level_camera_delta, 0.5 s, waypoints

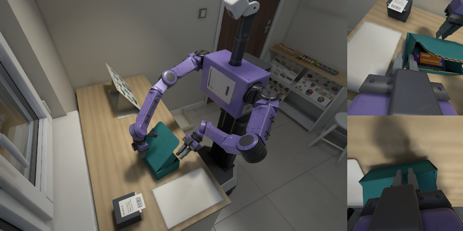R -166 913 635, 0 100 -1, -58 1 81, 18. L 52 872 601, -66 59 -46, -57 0 82, 18. Base. Camera 1746, 1 69 73, 100 -2 0

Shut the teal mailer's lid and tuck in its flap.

R501509501500500500500 L536424478518499474500 B500500500
